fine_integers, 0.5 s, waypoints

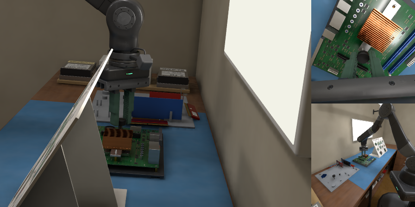R 458 -379 838, 1 -1 -100, -100 -6 -1, 22. Base. Camera -111 -1315 1171, 56 79 -26, 83 -56 7
45844,-37908,83808,-22841,21558,-199,2220,0,0,0

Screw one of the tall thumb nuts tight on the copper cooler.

45765,-37883,83787,-6943,30644,-263,927,-1,-1,-1
